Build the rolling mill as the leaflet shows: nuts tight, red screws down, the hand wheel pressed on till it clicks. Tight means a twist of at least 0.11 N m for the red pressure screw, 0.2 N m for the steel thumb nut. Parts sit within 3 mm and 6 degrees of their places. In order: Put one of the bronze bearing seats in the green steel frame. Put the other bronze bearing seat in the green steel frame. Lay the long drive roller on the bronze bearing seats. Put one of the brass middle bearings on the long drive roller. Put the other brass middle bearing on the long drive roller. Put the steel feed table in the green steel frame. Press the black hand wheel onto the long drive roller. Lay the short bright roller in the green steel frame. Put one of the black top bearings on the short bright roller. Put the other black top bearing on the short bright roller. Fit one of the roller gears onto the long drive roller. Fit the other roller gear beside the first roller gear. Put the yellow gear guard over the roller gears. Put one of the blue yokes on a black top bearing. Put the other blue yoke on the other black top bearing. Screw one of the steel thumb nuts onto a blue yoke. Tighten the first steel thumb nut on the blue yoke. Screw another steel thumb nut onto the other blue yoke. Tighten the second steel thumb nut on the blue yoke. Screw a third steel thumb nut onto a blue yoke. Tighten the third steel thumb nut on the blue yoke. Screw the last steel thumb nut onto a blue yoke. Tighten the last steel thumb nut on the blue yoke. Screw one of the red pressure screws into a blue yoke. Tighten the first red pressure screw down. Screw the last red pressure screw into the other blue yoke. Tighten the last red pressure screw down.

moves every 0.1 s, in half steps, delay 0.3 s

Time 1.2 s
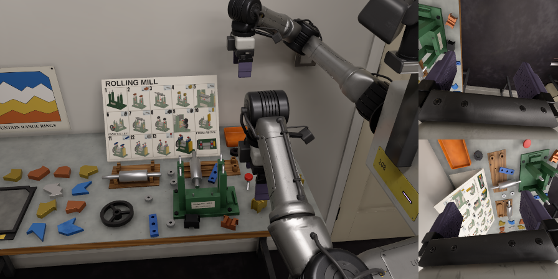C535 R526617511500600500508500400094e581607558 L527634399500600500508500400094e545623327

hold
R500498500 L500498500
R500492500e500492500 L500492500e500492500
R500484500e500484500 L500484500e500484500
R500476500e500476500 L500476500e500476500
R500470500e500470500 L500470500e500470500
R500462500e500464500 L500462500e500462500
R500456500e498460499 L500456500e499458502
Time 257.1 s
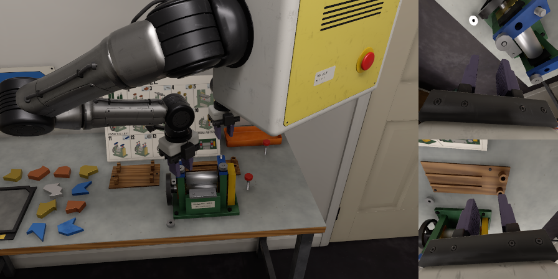C535 R510676505500600500594500534033e576594535 L478659438500600500571500570031e408589403

R405528440502482501500 L412510465500428500500
R410528441502484501500 L415510467500430500500
R421532449499486502500e421516433 L420508470500436500500
R437536461499488502500 L432508474499444502500
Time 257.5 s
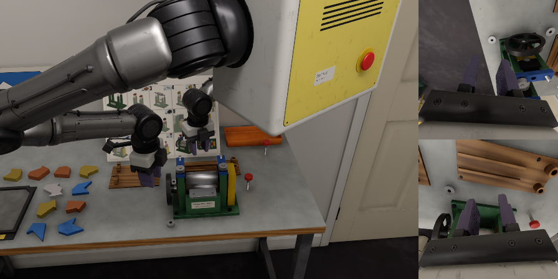C535 R488682491500600500589500547033e554601525 L458661430501600500523500597031e404582379

R465538480 L451506481499458502500
R491534492 L469504486502474501500
R502520504 L484502495502486501500
L496500500500496500500
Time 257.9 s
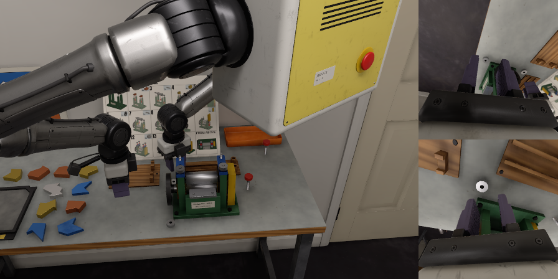C535 R471690480500600500583500556033e537605510 L441663424500600500474500596031e404576364

hold
hold
R500514500
R500530500500498500500
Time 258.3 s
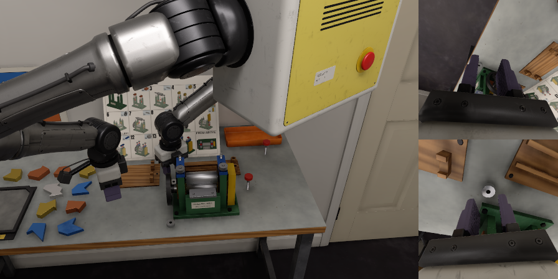C535 R469694479500600500583500556033e535607506 L437664422500600500461500592031e404574361

R501540498
R500544500
R500540500
R500530500
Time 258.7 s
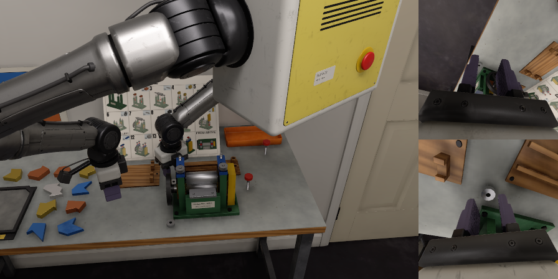C535 R469697479500600500582500557033e535609504 L437664422500600500461500592031e404574361

R499516502502500501500
R500506500
hold
hold
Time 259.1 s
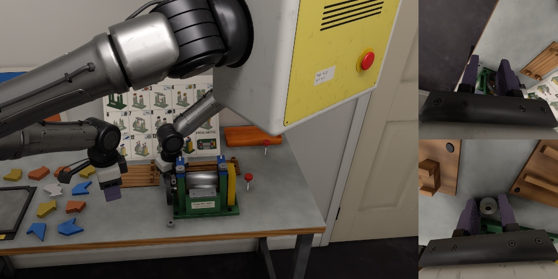C535 R469706479500600500582500557033e534613497 L437664422500600500462500592031e404574361

R500498500501500498467
hold
R500500500500500500500
hold
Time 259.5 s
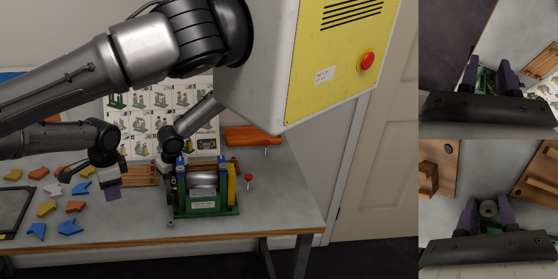C535 R469707479500600500582500557033e534613497 L437664422500600500462500592031e404574361

hold
hold
hold
hold
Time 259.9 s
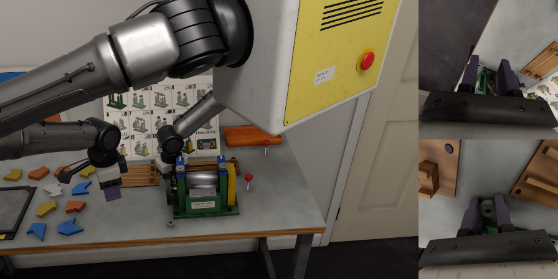C535 R469706479500600500582500557024e534613497 L437664422500600500462500592031e404574361

R500484500
R500462500
R499434502
R499410502e506456561
R499390502e504446565
R498380499e504442560
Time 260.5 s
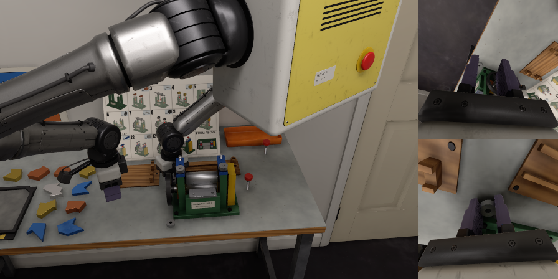C535 R470703479500600501582500557023e534611500 L437664422500600500462500592031e404574361

R500374496498494499500
R501376494498482499500
R506400485498460499500
R511430477499438497500
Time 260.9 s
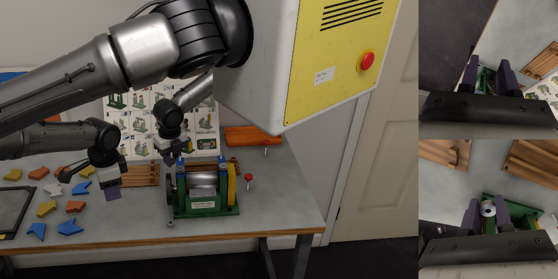C535 R469680479499600501582500557023e536600514 L437664422500600500462500592031e404574361

R515460470500426500500
R514482469500422500500
R514494469498422499500
R513498470498422499500
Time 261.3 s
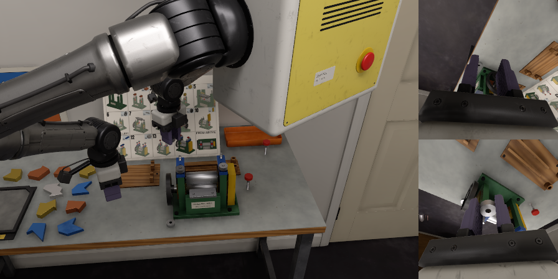C535 R471659477500600500567500574023e535588522 L437664422500600500462500592031e404574361

R514500471500422500500
R514500471500424500500
R514504471499424502500
R513510473497430501500
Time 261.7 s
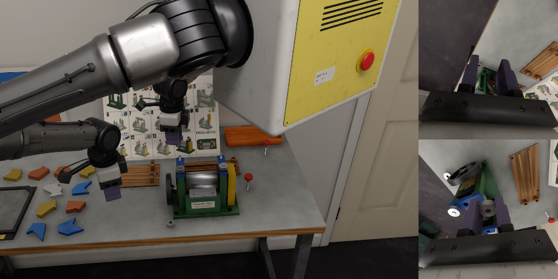C535 R474655470500600500507500600023e532583522 L437664422500600500462500592031e404574361

R508520482500452500500
R504526493500478500500
R503520499
hold
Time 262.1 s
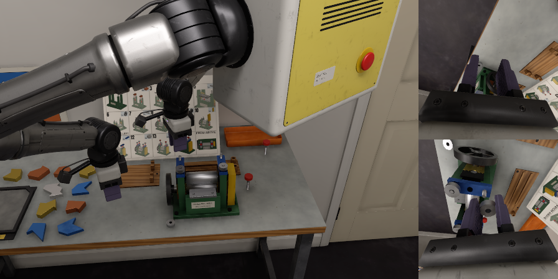C535 R478657463500600499452500587023e528580520 L437664422500600500462500592031e404574361

R498500499
hold
hold
hold
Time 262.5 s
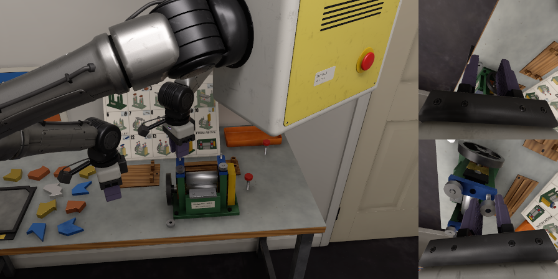C535 R478661462500600499443500582023e527582519 L437664422500600500462500592031e404574361

R500506500
R500512500502498501500
R502514501
R500514500
R500514500
R500514500
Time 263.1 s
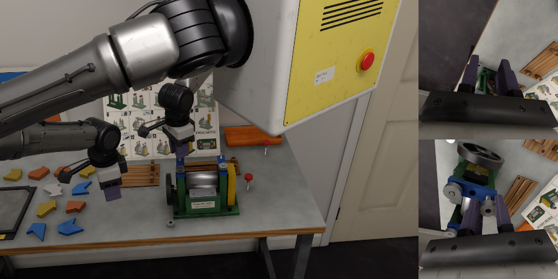C535 R478662462499600500443500582023e527583519 L437664422500600500462500592031e404574361

hold
R500502500
hold
hold
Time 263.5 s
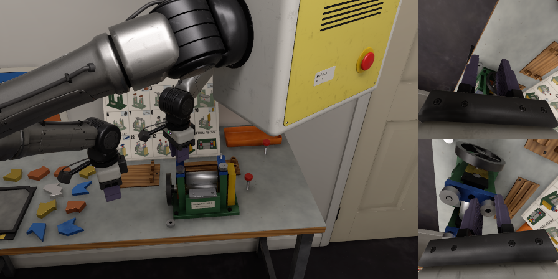C535 R478665462499600500443500582023e527585518 L437664422500600500462500592031e404574361

R500502500500544500500e505510499
R500502500500588500500
R500502500500602500500
R500502500498604499500
R500502500498604499500
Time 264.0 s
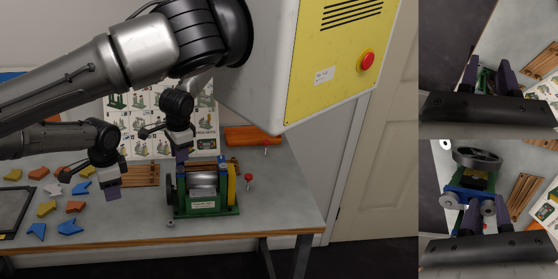C535 R478665462499600500463499593023e528585518 L437664422500600500462500592031e404574361

R500502500500604500500
R500502500500604500500
R500502500500606500500
R500502500500604500500
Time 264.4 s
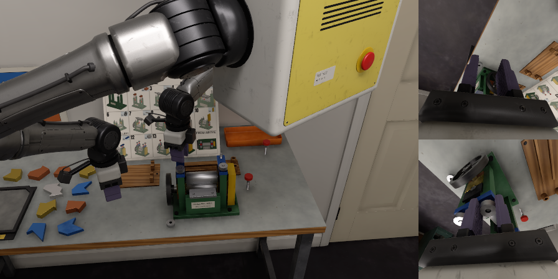C535 R478665462500600500539500592023e533593517 L437664422500600500462500592031e404574361

R500502500500604500500
R500502500500604500500
R500502500500604500500
R500502500500604500500
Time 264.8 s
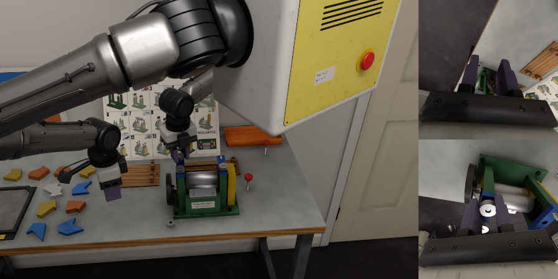C535 R478665462500600500589500546023e539602514 L437664422500600500462500592031e404574361

R500502500500604500500
R500502500500604500500
R500502500500604500500
R500502500500604500500
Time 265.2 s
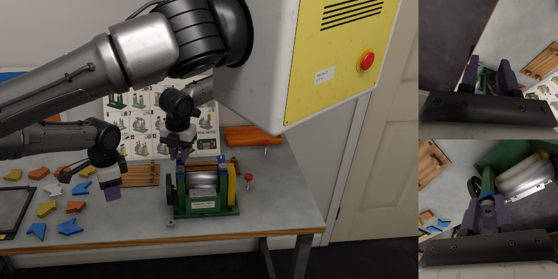C535 R478665462500600501592501460023e544611509 L437664422500600500462500592031e404574361

R500502500500602500500
R500502500500602500500
R500502500500604500500e520534458
R500502500500604500500
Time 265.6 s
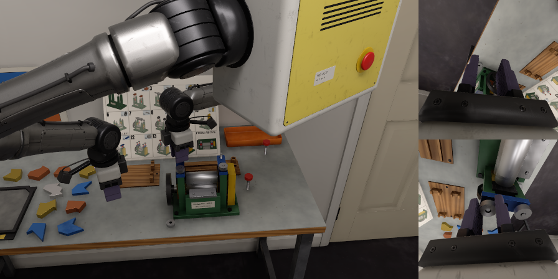C535 R478665462500600501536501407023e550620502 L437664422500600500462500592031e404574361

R501502498500602500500
R501502498500604500500
R501502498500604500500
R501502498500602500500
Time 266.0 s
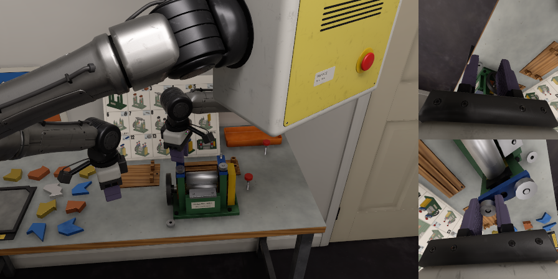C535 R478665462500600500460500409023e554627492 L437664422500600500462500592031e404574361

R501502498500602500500e511520437
R501502498500602500500
R501502498500604500500
R501502498500604500500
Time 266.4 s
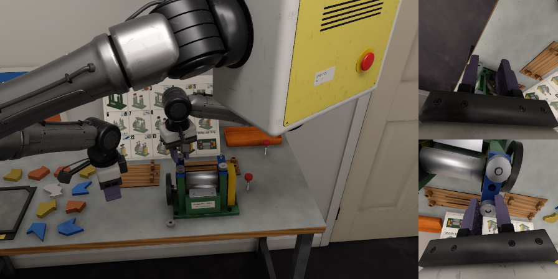C535 R478665462500600500407500464023e557634478 L437664422500600500462500592031e404574361

R501502498500602500500e499506437
R501502498500602500500e500502465
R501502498500602500500e501502487
R501502498500604500500e501500494
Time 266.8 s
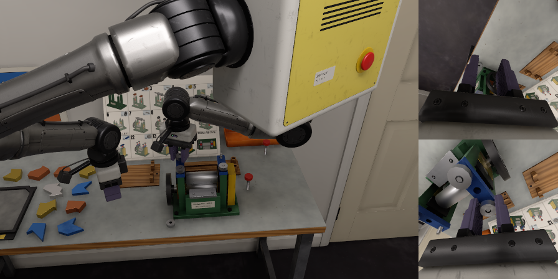C535 R478665463500600500405500532023e558637463 L437664422500600500462500592031e404574361

R501502498500596500500e500500493
R501502498500560500500
hold
hold
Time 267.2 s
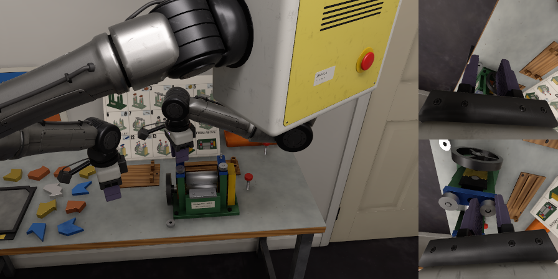C535 R478665463500600500465500593023e558637458 L436664422500600500462500592031e404574361

hold
R501502498500500500514
R501502498500500500509
hold
hold
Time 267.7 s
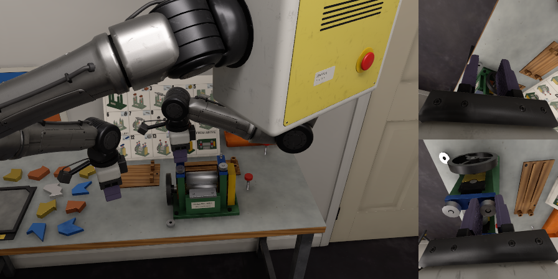C535 R478665463500600500481500598023e558637456 L437664422500600500462500592031e404574361

R497498501500474500500e499500525
R497498501500434500500
R501500503500406500500e501494570
R502500501499398502500
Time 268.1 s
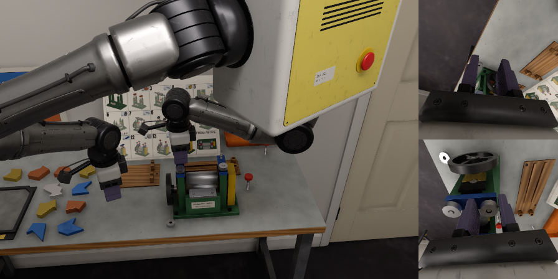C535 R478666462500600500479500598032e558637456 L437664422500600500462500592031e404574361

R499500502497398501500
R500500500498398499500e491480571
R500500500500398500500
R501500503500398500500
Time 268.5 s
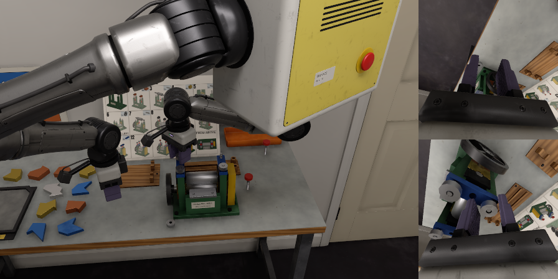C535 R478665462499600500421499561032e558636469 L437664422500600500462500592031e404574361

R500500500500398500500
R500500500500398500500e483468562
R500500500498398499500
R499498502498398499500
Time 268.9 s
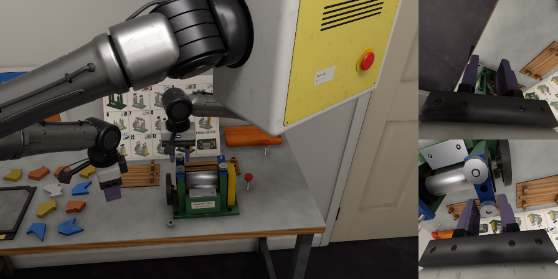C535 R478666462500600501401500487032e556632484 L437664422500600500462500592031e404574361

R500500500500398500500
R500500500500398500500
R500498500498398499500e477460544
R499498502498398499500
